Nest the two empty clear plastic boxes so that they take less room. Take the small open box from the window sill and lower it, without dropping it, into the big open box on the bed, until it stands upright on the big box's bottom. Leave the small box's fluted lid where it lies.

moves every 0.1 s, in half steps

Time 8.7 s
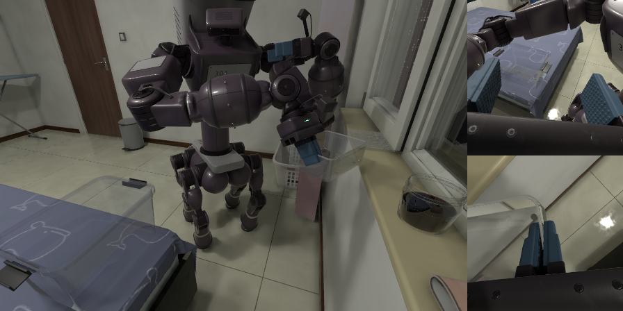C526 R544560364536580452420500440003e442534396 L529503451401510490492518598094e595572495

R382520511500536500500
R382522511501536502500
R382522511501538502500
R382522511500538500500
R382522513500538500500e413502518
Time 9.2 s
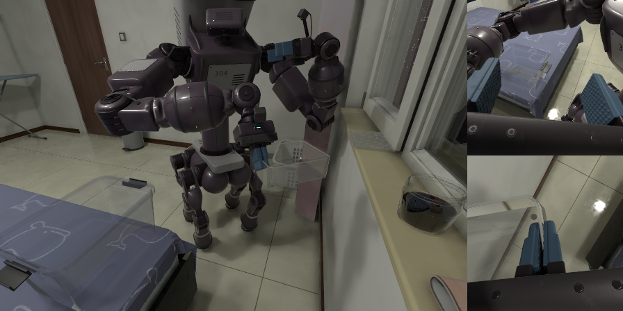C526 R511566367517580442404500472003e419538399 L529503451401510490492518598094e595572495

R383522515500538500500e416496519
R381520515500538500500
R381522515503538501500
R381522515503538501500
R382520519500538500500
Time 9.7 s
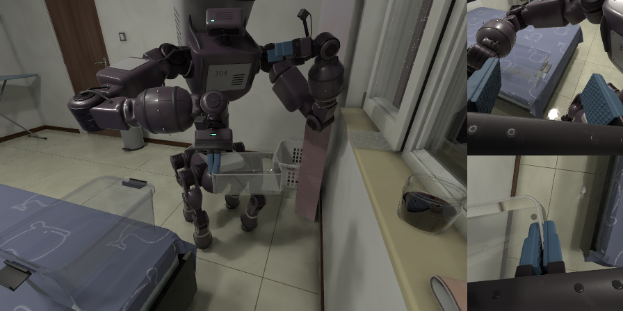C526 R481571372497580440400500505003e398537405 L530503451401510490492518598094e595572495

R382520519500538500500
R382520519500540500500e423474535
R383522521501540502500e426468537
R383522521501540502500e428462538
R383522523500538500500
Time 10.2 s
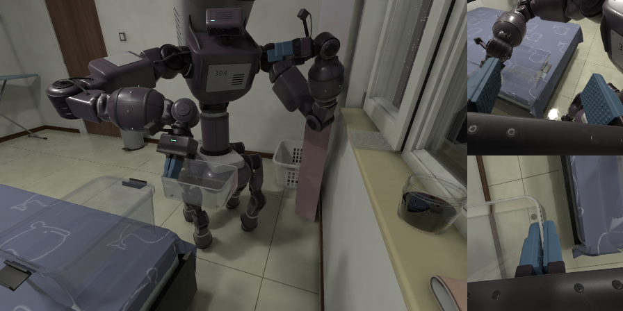C526 R451577377477580445408500538003e378530414 L529503451401510490492518598094e595572495

R383520523500538500500
R384520525500540500500
R386520524500540500500
R385522527501538502500
R385522527501538502500
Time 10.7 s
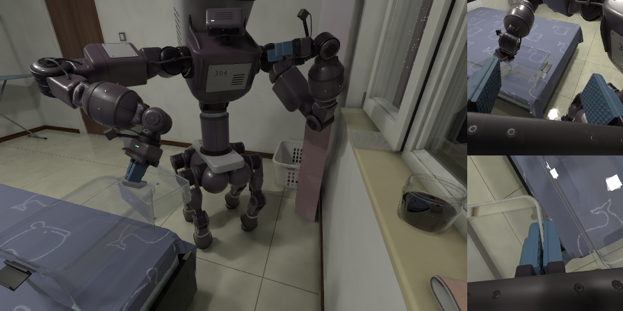C526 R421582384459580456426500567003e363516425 L529503451401510490492518598094e595572495

R387522528500538500500e471418533
R387522528500538500500e481414527
R388522530500538500500e492416521
R388522530500540500500
R390522529500540500500
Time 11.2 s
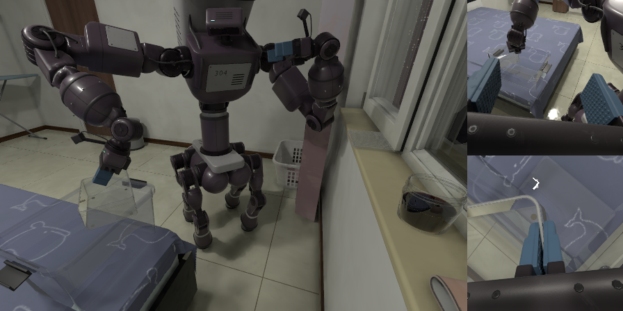C526 R391588391447580472454500589003e358496432 L529503451401510490492518598094e595572495

R390522531500538500500
R392522531500536500500
R400522528500534500500
R419518524500528500500
R443512519500520500500
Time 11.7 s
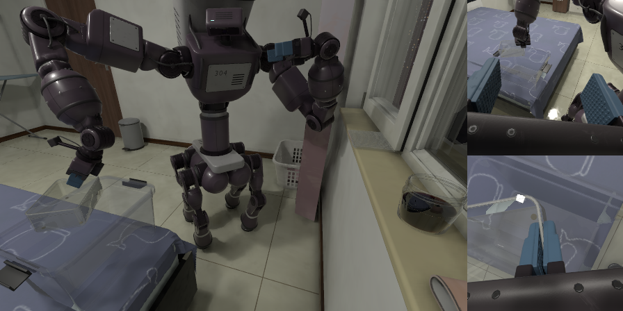C526 R367594398441580489481500598003e360485435 L529503451401510490492518598094e595572495

R470504510500510500500
hold
hold
R500500500498500501500
hold
hold
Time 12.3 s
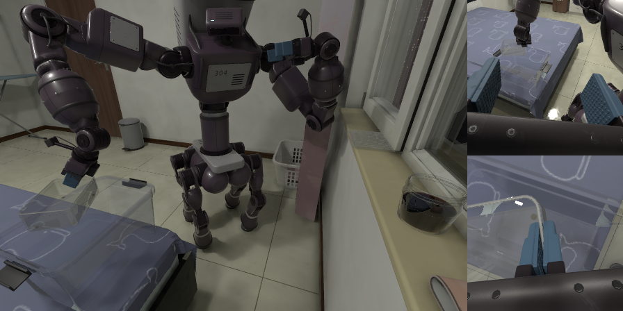C526 R364594399441580490484500599003e360484435 L529503451401510490492518598094e595572495

R503526501
R503554501
R501580504
R501586502
R504590505
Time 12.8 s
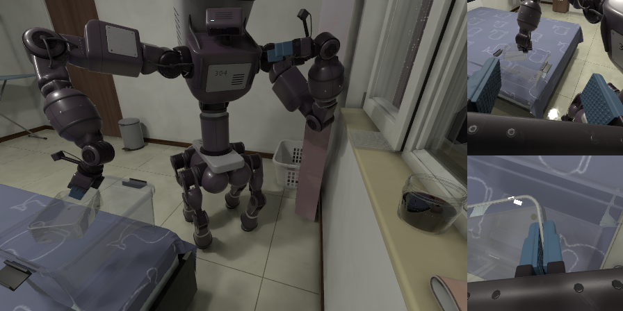C526 R364608399441580491484500599003e356500435 L529503451401510490492518598094e595572495

R504592505
R504594505
R504592505
R503592503
R503592503e513588508
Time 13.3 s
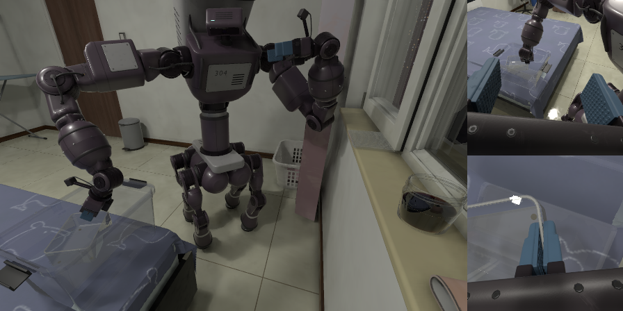C526 R365632400440580491484500599003e355526438 L529503451401510490492518598094e595572495

R504592505e519584506
R503590503
R503580503
R503566503
R503544503
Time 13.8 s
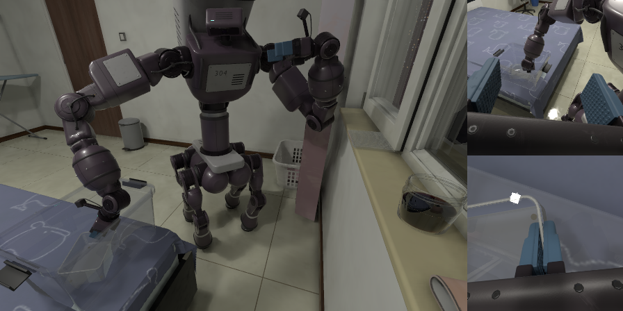C526 R365654401441580491484500599003e360546440 L529503451401510490492518598094e595572495

R501528502
R500518500
R501518502499502498500
hold
hold
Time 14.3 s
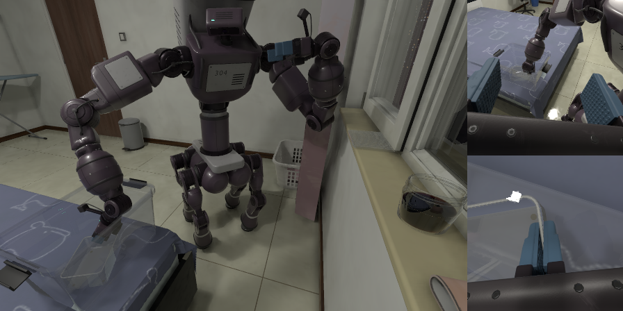C526 R366659401441580490484501599003e362550441 L530503451401510490492518598094e595572495

hold
hold
R501506502503500501521
R501502502503500501540
R501502502503500501540
R498500501501500502536
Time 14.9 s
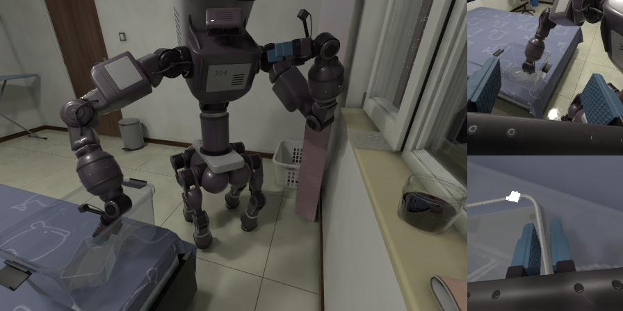C526 R366659401441580491484500599022e362550441 L529503450401510490492518598094e595572495

R499498498
hold
hold
R500496500
R500476500
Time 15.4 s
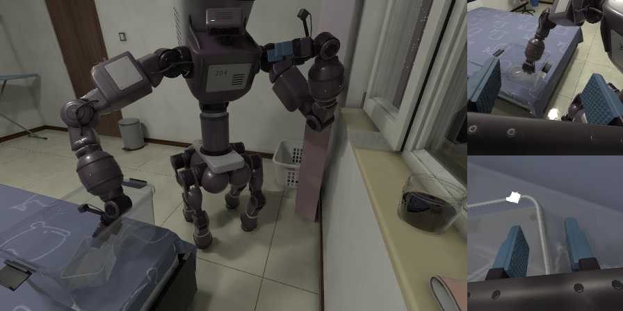C526 R366659401441580490484500599044e362550441 L529503451401510490492518598094e595572495

R500452500
R497428499
R498414501e476420485
R497406499
R499404498500500500514
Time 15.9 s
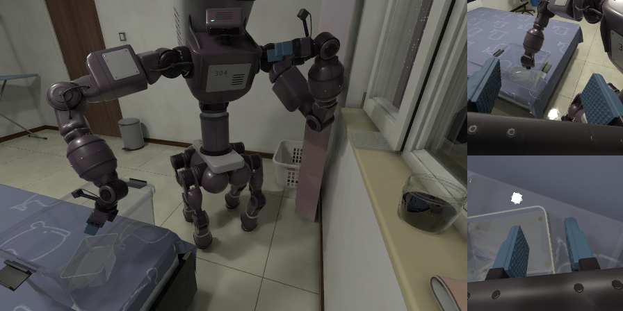C526 R366641401441580490484501599044e356533439 L529503451401510490492518598094e595572495

R497402499
R499402498503500501540
R498404501503500501540
R499404498500500500534
R497406499
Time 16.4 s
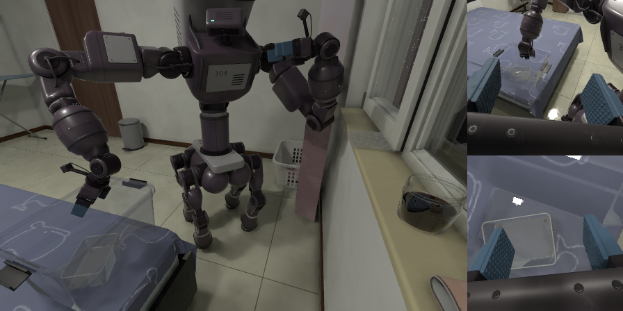C526 R366615401441580490484500599088e354508436 L529503451401510490492518598094e595572495

R499412498
R500430500
R500448500
R500472500
hold
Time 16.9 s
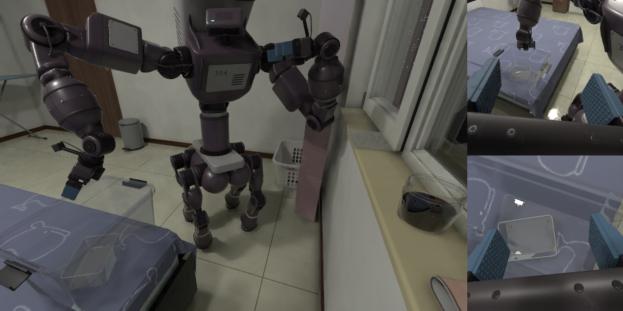C526 R366599401441580490484500599093e358489435 L529503451401510490492518598094e595572495

hold
hold
hold
hold
hold
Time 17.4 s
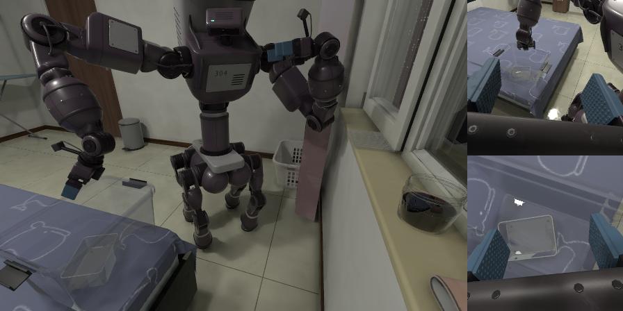C526 R366599401441580490484500599093e358489435 L529503451401510490492518598094e595572495

hold
hold
hold
hold
hold
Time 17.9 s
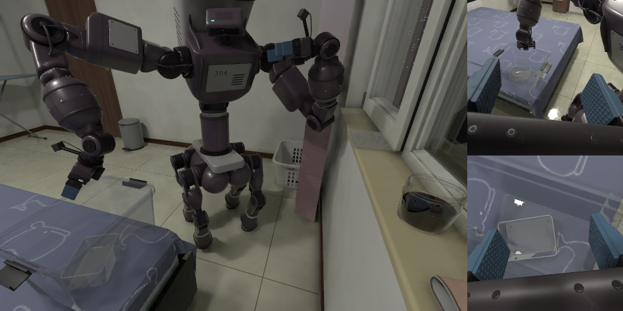C526 R366599401441580490484500599093e358489435 L529503451401510490492518598094e595572495

done
